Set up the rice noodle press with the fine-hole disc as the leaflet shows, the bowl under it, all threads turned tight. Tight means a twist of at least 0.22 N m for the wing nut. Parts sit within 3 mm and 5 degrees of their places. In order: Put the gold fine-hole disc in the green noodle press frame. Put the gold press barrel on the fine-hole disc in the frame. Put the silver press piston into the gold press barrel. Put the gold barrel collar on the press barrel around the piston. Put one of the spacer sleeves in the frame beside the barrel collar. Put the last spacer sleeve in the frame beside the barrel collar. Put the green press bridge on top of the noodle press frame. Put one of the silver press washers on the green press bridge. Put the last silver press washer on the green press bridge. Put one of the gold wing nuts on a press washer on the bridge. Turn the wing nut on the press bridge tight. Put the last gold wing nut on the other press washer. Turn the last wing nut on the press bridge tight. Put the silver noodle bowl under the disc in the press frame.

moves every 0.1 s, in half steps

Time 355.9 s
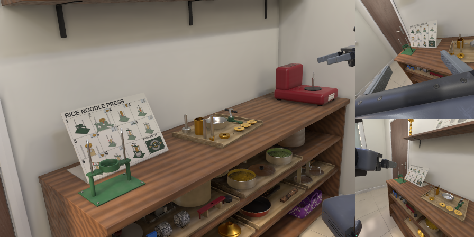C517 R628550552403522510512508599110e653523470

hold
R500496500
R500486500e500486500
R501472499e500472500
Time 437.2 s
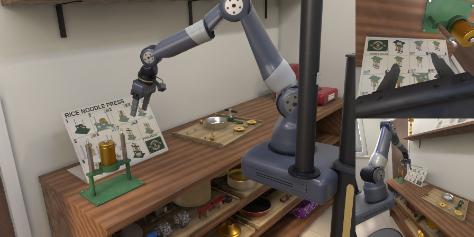C517 R458590564469594516455500411076e548498532

R580498602500536500535
R581500603501538501500
R581500603501540501500
R581498603500540500500
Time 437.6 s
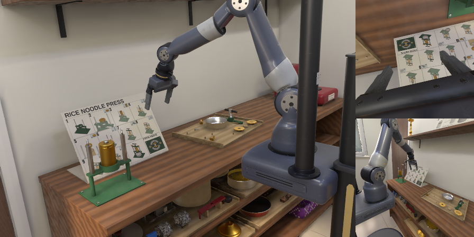C517 R475590586474593524431499428106e556495538

R581498603501540499500
R581498603503542500500
R583500602503544500500
R583500602500542500500
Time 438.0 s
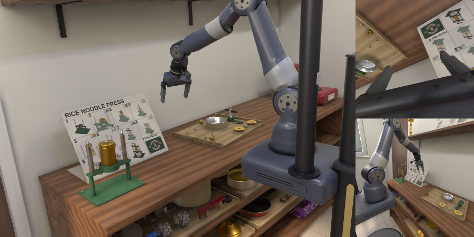C517 R493590608483593532412500453106e561494544

R581498600500542500500
R583498602503544500500
R581500600503544500500
R583500602501544499500
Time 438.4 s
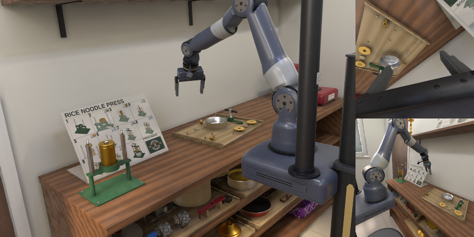C517 R510590631494593536401499484106e563496552

R583498602501544499500
R584498600503544500500
R582498599503542500500
R581498597504542501500
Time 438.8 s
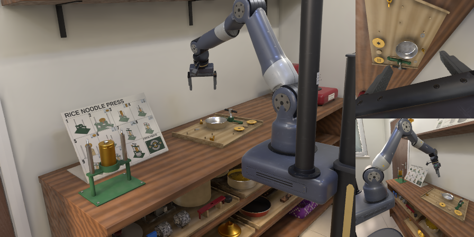C517 R528589653506593537401499517106e565501564

R581502600506542500500
R580512596504540499500
R577528593503538500500
R574548588503538500500
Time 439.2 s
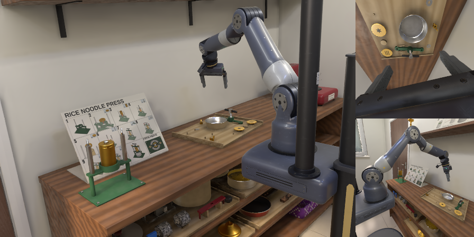C517 R545594674517592535411499545106e567511578

R569562581501536499500
R567574578500534500500
R564578572500532500500
R556578565501530499500
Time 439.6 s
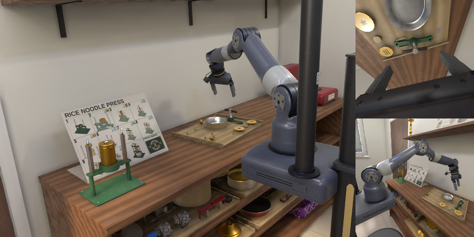C517 R559610691526592529426499567106e568530594

R549576556501528499500
R536568540500520500500
R525554526500514500500
R512530511
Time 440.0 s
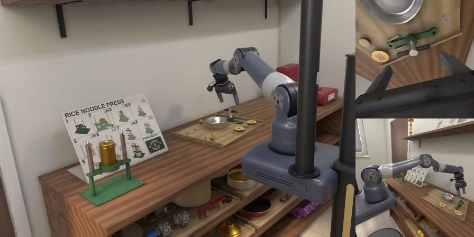C517 R566624699530592525436500577106e570551604

hold
hold
hold
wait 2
R499498499
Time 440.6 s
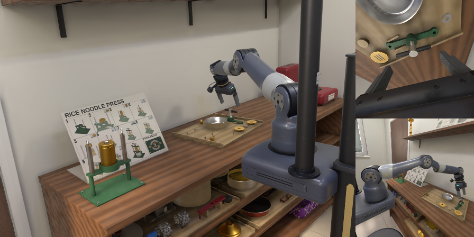C517 R566624699530592525436500577106e570552605

R497498497
hold
hold
hold
R506526500
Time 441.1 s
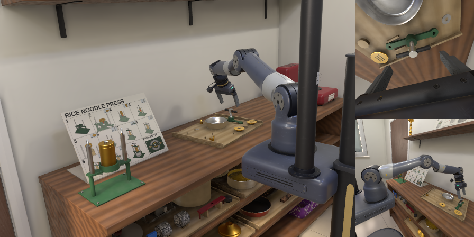C517 R565624699530592525436500577106e570552605

R510552504
R511558505
R509542505
R506526503
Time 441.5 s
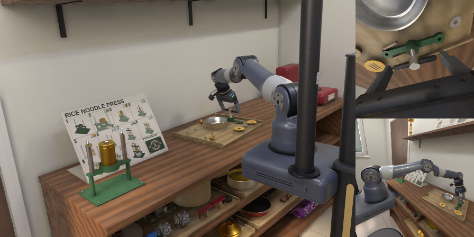C517 R567636700530592525436500577106e571560607

R503516500
hold
hold
hold
R501498499500502500473
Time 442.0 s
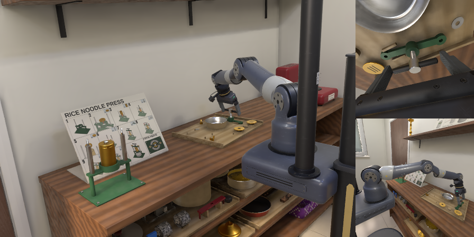C517 R567637701530592525436500577106e571561607

hold
hold
hold
hold
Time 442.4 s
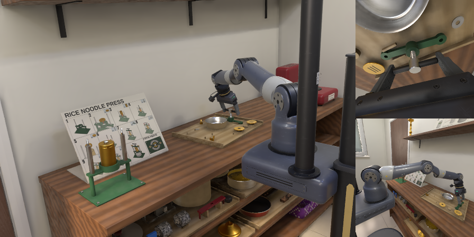C517 R568637701530592525437500577090e571562607

hold
R500494497500500500490
R500476497
R499450496500498500500
R484418482501492499500
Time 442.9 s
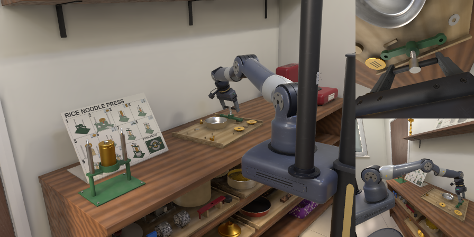C517 R567631700530592525436500576090e571559606

R471396464501486499500
R455388446501482501500
R449396434499480501500
R442400428500478500500
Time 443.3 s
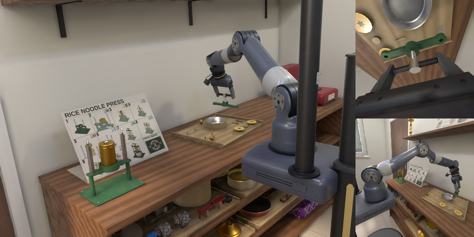C517 R557609688526592530425500566090e568533596

R439406425500478500500
R436410419500476500500
R435414418500476500500
R433416419500474500500
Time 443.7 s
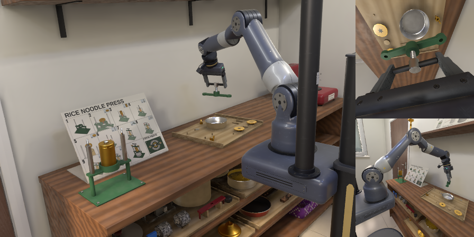C517 R543590671520592534414499552090e566513580

R432416418499474499500
R432420415499474499500
R429426412499474501500
R425440408499472501500
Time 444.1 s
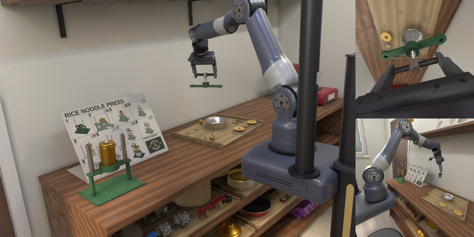C517 R528574653513592537406500534090e565501564

R420458404500472500500
R417478398500472500500
R416490397500472500500
R416496397500472500500
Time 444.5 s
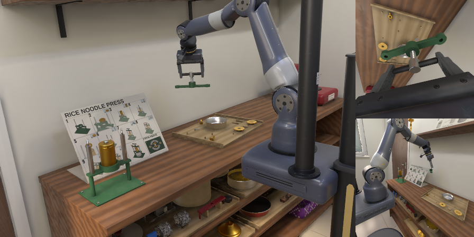C517 R510571631505592539401500513090e564495551

R415498396499472501500
R416498397499472501500
R415496396500470500500
R417496395500470500500
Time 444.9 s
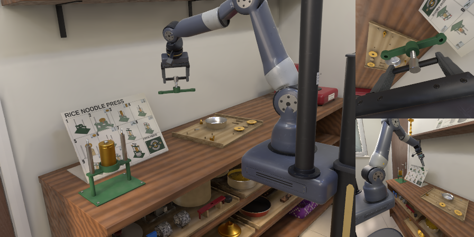C517 R491570608497592540400500491090e562493542

R416498394499472501500
R419498397499474501500
R417498395500472500500
R417496398500472500500
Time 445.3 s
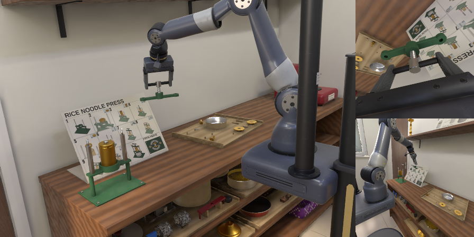C517 R473571585489592538404501470090e557494535

R416496397499472501500
R419496397499474501500
R420498395500476500500
R419498397500476500500
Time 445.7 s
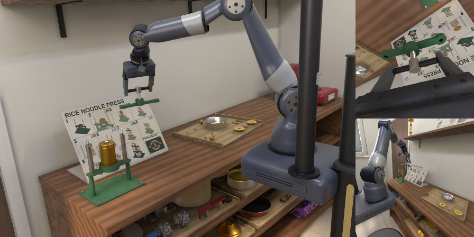C517 R455571562482592535412501453090e548497529

R419498397499476501500
R419502397499476501500
R423512401500478503500
R428526408500480503500
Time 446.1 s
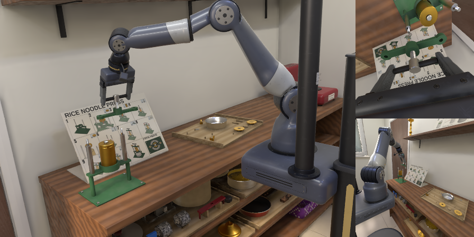C517 R437573540476592531421500438090e536504522

R438536418500482500500
R455544440500486500500
R472542465499492501500
R488522486499496501500
